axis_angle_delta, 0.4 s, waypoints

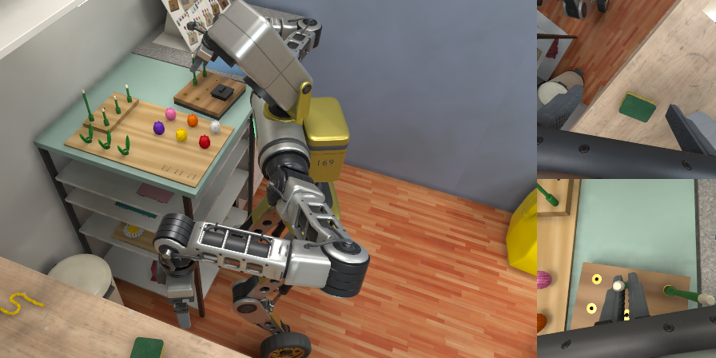R 281 -526 107, 50 -12 -86, -23 -97 0, 7. L 290 432 209, 0 0 -100, 0 100 0, 110. Base. Camera 211 889 1056, -11 -67 -74, -99 11 5

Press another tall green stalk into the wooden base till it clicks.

right position: 0.1 0.0 -1.5; rotation: 0.55 0.84 -0.01 0.4; gripper: 0.0
left position: 0.1 -0.1 0.0; rotation: 0.74 0.66 -0.09 0.1
base: 0.0 0.0 0.0
